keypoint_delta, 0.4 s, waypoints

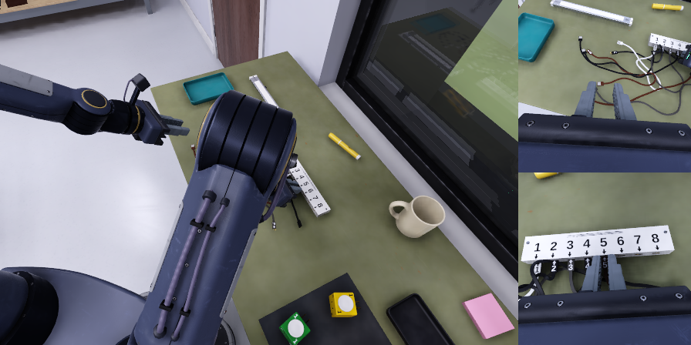R 121 681 388, 64 70 31, 44 0 -90, 9. L -185 546 484, 60 67 44, 60 -1 -80, 24. Camera 702, 2 84 54, 100 -3 0

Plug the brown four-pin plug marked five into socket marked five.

R498497499495500512507500485 L502501499496500504504499494
